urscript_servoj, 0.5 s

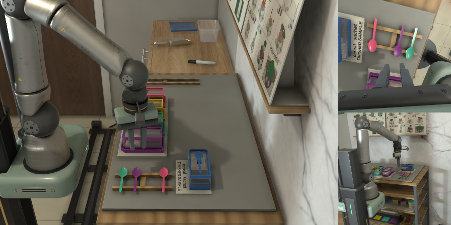R joints 13 -3 -9 125 0 58 50, 358 -135 117, 0 0 -100, -96 -29 0, 22. Torso joints 417. Base. Camera 456 -1049 799, -1 85 -53, 100 1 0
servoj([0.2348, -0.0438, -0.1642, 2.1736, -0.0049, 1.0150, 0.8789])
rq_move(205)
set_torso([0.417])
set_base([0.000, 0.000, 0.0000])

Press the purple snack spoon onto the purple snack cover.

servoj([0.3313, 0.0842, -0.2589, 2.1651, 0.0291, 0.8939, 0.9620])
